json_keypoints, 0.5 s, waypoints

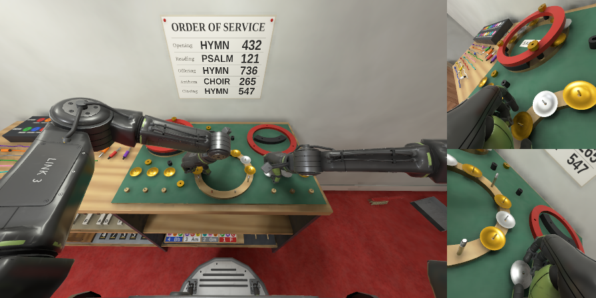R 451 -184 16, 0 1 -100, 98 20 0, 23, tips 16 21 106, 17 73 107, 6 44 69, -10 40 61, -21 39 56. L 460 104 24, 0 1 -100, -41 -91 -1, 31, tips 16 -15 108, 16 -79 108, 6 -44 71, -10 -41 62, -22 -40 56. Base. Head 0 46. Camera 103 -1 515, 70 0 -72, 0 -100 0
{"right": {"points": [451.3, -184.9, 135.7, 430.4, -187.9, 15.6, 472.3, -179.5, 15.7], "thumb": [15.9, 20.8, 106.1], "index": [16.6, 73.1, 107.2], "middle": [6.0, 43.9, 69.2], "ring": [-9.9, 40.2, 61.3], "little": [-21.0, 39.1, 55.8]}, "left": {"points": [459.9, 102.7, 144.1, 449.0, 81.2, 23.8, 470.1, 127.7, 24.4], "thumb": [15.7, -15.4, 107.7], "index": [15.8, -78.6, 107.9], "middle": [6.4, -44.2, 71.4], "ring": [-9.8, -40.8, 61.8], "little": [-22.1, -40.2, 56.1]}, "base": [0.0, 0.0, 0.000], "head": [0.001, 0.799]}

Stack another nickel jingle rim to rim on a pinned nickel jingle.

{"right": {"points": [459.6, -149.6, 173.5, 445.7, -151.6, 53.6, 472.6, -144.5, 53.6], "thumb": [16.2, 23.9, 105.4], "index": [17.6, 69.0, 106.2], "middle": [6.0, 43.9, 64.4], "ring": [-9.8, 41.1, 57.6], "little": [-21.3, 40.5, 52.3]}, "left": {"points": [458.4, 149.3, 175.5, 444.4, 128.7, 55.4, 471.6, 172.2, 55.7], "thumb": [15.7, -15.3, 107.7], "index": [15.7, -78.7, 107.9], "middle": [6.4, -43.4, 73.9], "ring": [-9.8, -40.7, 65.7], "little": [-21.9, -40.4, 58.4]}, "base": [-0.1, 0.0, 0.000]}
